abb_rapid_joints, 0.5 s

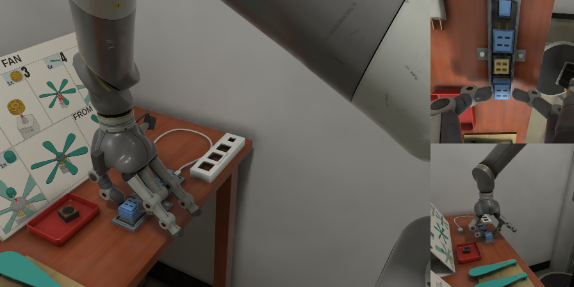R joints -21 53 -36 98 25 54 124, 613 -56 36, -5 -1 -100, -99 -14 5, 36, tips 0 -31 158, 30 125 157, 0 28 160, -30 125 157. Torso joints 778. Camera 151 319 547, 49 -69 -54, -81 -59 2
MoveAbsJ [-21.5,52.5,-36.4,98.0,25.3,54.1,123.7], vmax, fine, tool0;
g_MoveTo 35.5;
Set_thumb [0.0,-30.6,157.6];
Set_index [30.3,124.8,156.9];
Set_middle [0.0,28.3,159.8];
Set_ring [-30.3,124.6,157.1];
Set_torso [778.2];

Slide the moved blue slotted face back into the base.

MoveAbsJ [-21.5,52.4,-36.4,98.0,25.3,54.0,123.7], vmax, fine, tool0;
g_MoveTo 23.5;
Set_thumb [0.0,-25.6,157.6];
Set_index [30.3,124.7,157.0];
Set_middle [0.0,20.2,159.9];
Set_ring [-30.3,124.6,157.4];
